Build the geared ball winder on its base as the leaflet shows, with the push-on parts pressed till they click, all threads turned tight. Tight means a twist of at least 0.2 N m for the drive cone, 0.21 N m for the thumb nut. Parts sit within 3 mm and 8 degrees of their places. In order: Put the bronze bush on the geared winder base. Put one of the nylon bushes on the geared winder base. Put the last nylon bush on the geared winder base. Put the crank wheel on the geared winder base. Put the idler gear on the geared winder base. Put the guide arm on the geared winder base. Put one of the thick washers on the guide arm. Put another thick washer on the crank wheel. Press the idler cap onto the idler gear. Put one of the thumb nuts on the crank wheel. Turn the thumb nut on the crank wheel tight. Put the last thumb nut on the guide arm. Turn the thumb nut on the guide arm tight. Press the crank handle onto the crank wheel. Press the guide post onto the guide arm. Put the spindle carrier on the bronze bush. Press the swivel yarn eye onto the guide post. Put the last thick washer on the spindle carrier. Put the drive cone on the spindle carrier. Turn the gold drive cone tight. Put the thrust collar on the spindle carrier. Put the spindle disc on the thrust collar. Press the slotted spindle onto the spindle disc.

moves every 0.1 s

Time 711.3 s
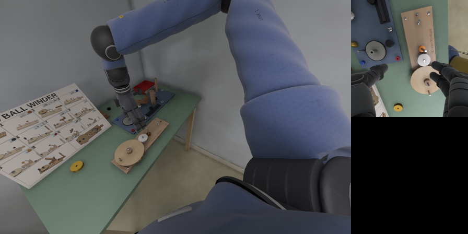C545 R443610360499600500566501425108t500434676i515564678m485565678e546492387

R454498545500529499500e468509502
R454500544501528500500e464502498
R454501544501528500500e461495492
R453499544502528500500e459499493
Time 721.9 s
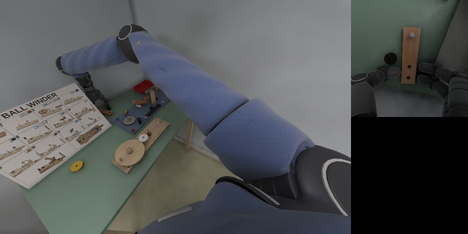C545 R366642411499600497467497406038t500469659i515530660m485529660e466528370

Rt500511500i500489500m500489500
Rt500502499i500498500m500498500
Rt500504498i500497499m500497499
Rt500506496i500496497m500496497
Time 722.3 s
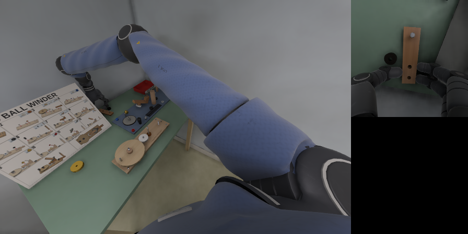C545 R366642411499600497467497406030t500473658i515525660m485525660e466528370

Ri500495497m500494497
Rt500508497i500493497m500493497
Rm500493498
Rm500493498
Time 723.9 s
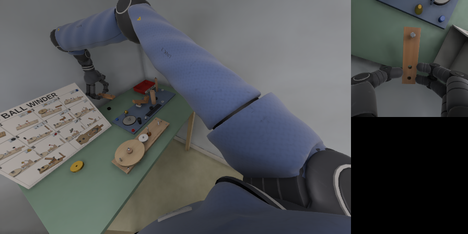C545 R374616421499600497475497403027t500475658i515524660m485524659e471511368

R542481485500483500500
R553493477500482500500
R557497474499480500500e558472518
R558499473499479499500
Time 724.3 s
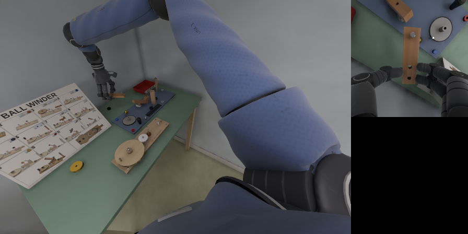C545 R397611412500600498506498400027t500475658i515524660m485524659e495497376

R558499472499479499500
R558499472499480499500
R559500473499480499500
R560500473498479499500e552484505
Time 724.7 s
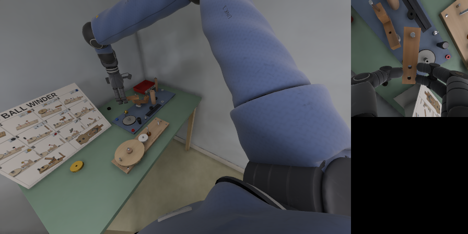C545 R422611401501600499536499407027t500475658i515524660m485524659e520487380

R559499473498479499500e551484502
R558498473499479499500e550486499
R559499472499479499500e550489498
R559499473499480499500e551490497
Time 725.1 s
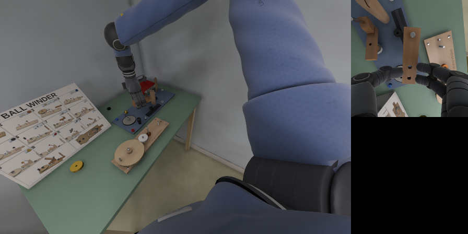C545 R444611392501600499559498420027t500475658i515524660m485524659e543480379

R559499473499480499500e551491495
R555503474499479499500e552507502
R550508476499479499500e550522509
R539517482499484499500e540535516
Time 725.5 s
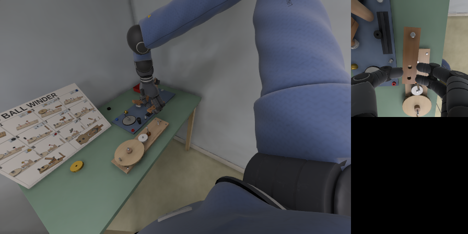C545 R467612382502600499581498441027t500475658i515524660m485524659e565481379

R525526488499489499500e521532515
R513530493e505524512
R504526495500498499500e497518510
R501518497e497514507
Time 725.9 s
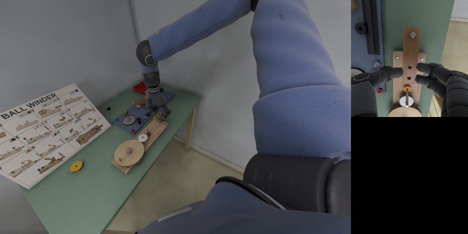C545 R474625378503600498587497450027t500475658i515524660m485524659e570492384

R500512498
R500505499
hold
R500499499
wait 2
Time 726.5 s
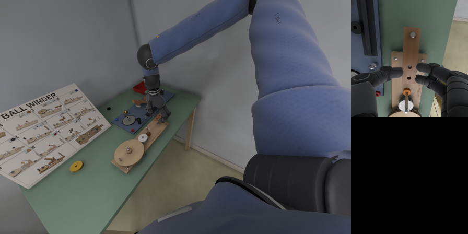C545 R474627378503600498587497450027t500475658i515524660m485524659e569494385

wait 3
R500501500
R501504500501501499500
R501505500502501499500
R500505499
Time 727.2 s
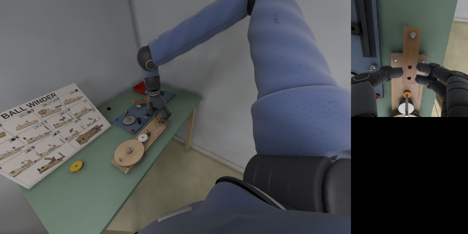C545 R475629379503600500586497449027t500475658i515524660m485524659e568495386

R500504499
R500503499
R500502499
R500502498
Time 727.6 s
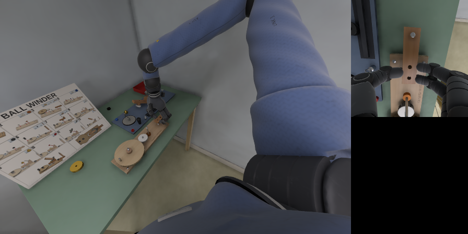C545 R475631379503600500586497449027t500475658i515524660m485524659e568496386

R499501498
hold
R500499499
hold
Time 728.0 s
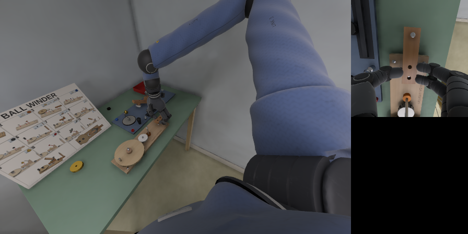C545 R475632379503600500586497449027t500475658i515524660m485524659e568496387

hold
R499501499
R499504499
R500506498
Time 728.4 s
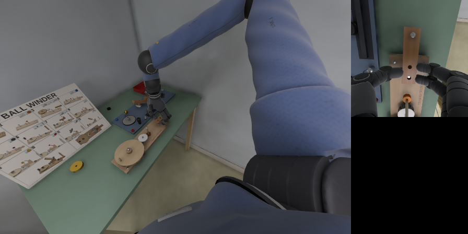C545 R475633379503600500586497449027t500475658i515524660m485524659e567497387

R500507498
R500508498
R500508499
R500507499
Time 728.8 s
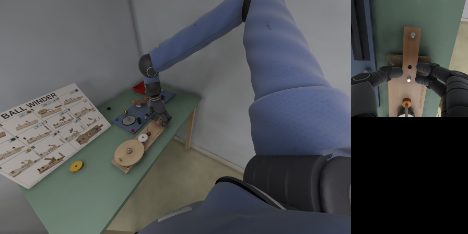C545 R475636379503600500586497449027t500475658i515524660m485524659e567500388

R500505498
R500502498
hold
hold
Rt500504499i500496499m500496499
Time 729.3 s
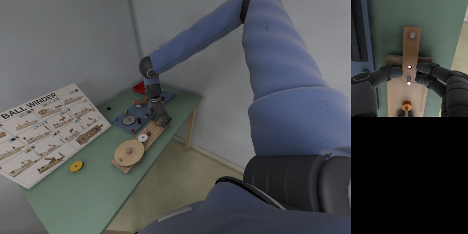C545 R475638379503600500586497449027t500475658i515524660m485524660e566501389

Rt500501500i500499500m500499500
Rt500498500i500502500m500501500
Rt500497500i500503500m500503500
Rt500496500i500504500m500504500
hold
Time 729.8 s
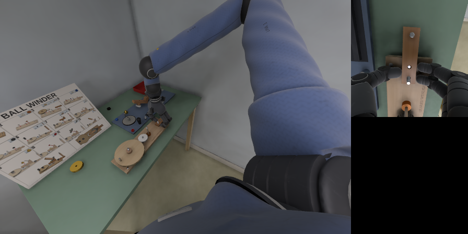C545 R475638379503600500586497449034t500471658i515527660m485527660e566501389

hold
R499499499t500498500
hold
hold
hold
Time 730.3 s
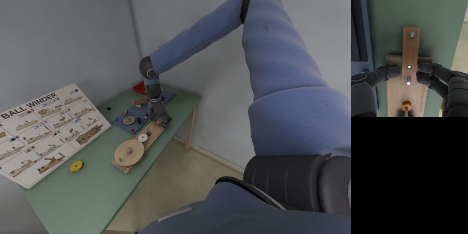C545 R475639379503600500586497449037t500469658i515528660m485528660e566501389

hold
R499492499e502495498
R499484499e504490496
R500475499i500501500m500501500e508488494
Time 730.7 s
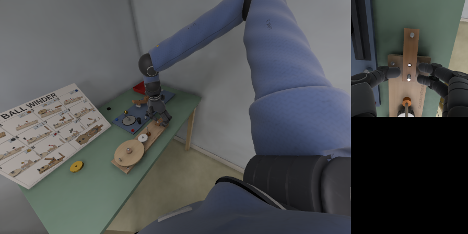C545 R475635379503600500586497449037t500469658i515528660m485528660e567498388

R500469499e509485492
R499461499t500500501e510480489
R499454503500501500500e511477486
R499453516500505500500e514480487
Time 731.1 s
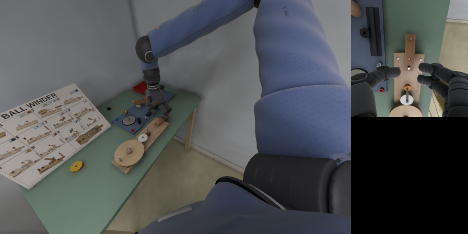C545 R475618380503600500585498448038t500469659i515529660m485529660e571489383

R499457532500510500500e513486490
R499473548500514500500e506497497
R499490560500515500500e500506503
R499499565500515500500e494511507
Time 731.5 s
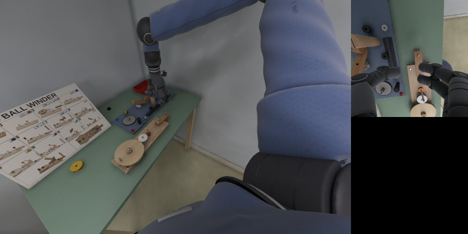C545 R475608402502600499573498432038t500469659i515529660m485529660e574486381

R499500565501515500500e491511508
R499500565502515501500e488512509
R499505562502515501500e485514510
R500519551502514500500
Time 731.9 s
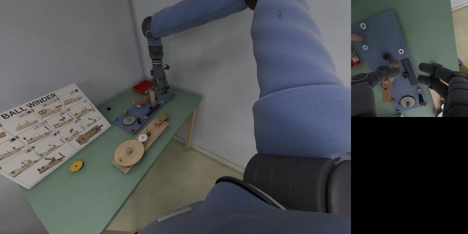C545 R474609426501600498559498419038t500469659i515529660m485529660e569491384

R500533538502511500500
R500542520502507500500
R500542506e502539516
R500535499e504537514
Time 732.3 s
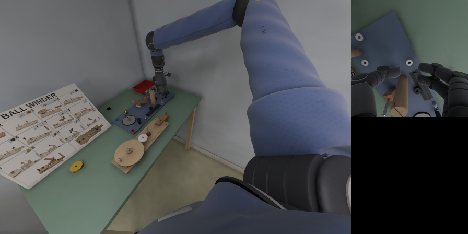C545 R475627436501600499549499413038t500469659i515529660m485529660e566503389

R500528498e502525509
R499518498
R500512498
R500505498
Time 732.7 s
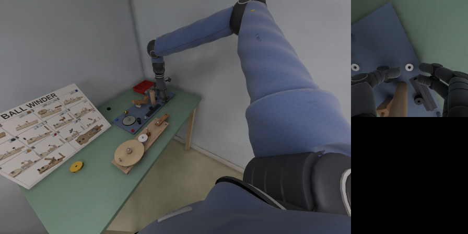C545 R475635436501600499550499413038t500469659i515529660m485529660e566510392

hold
hold
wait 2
R499498499
R498498499
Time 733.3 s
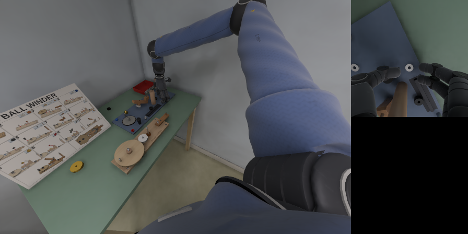C545 R474635436500600500550499413038t500469659i515529660m485529660e566510392

hold
hold
R500498499
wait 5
R500505499t500506500i500495500m500495500
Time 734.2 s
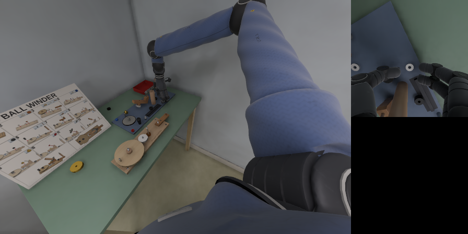C545 R474635437500600500550500413038t500469659i515529660m485529660e566510392

R501511499
R501512499i500495500m500495500
R500509499t500503500i500495500m500495500
R499504498501500500500i500496500
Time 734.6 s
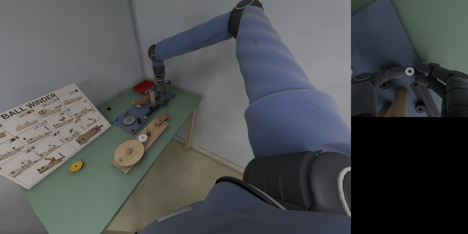C545 R474640437500600499550499413027t500475659i515524660m485524660e566513393

Rt500502500
Rt500499500
R500499499t500503498i500497499m500497499
Rt500506497i500494498m500494498
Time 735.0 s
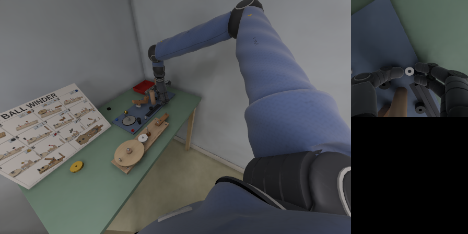C545 R474640437500600500550500413021t500477658i515520660m485520660e566513393

Rt500501500i500499500m500499500
R500498499t500500501i500502501m500502501
hold
hold
